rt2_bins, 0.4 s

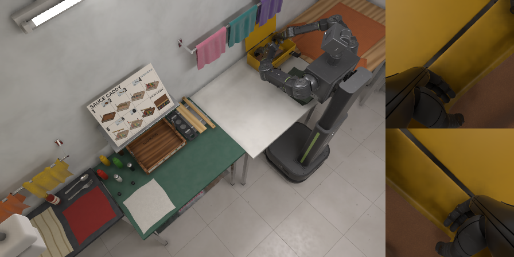R 622 -247 79, 4 0 -100, 100 1 4, 26, tips 13 20 104, 18 58 105, 3 59 105, -11 60 102, -23 61 91. L 617 -74 78, 4 -1 -100, -100 -1 -4, 26, tips 13 -20 105, 17 -58 105, 3 -59 106, -11 -59 103, -23 -61 92. Base. Camera -378 1200 1821, 43 -23 -87, -63 -77 -10

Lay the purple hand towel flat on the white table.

0 127 128 132 128 128 128 173 128 128 128 128 128 128 128 128 128 128 128 128 128 128 128 128 129 132 128 128 128 171 128 128 128 128 128 128 128 128 128 128 128 128 128 128 128 128 128 128
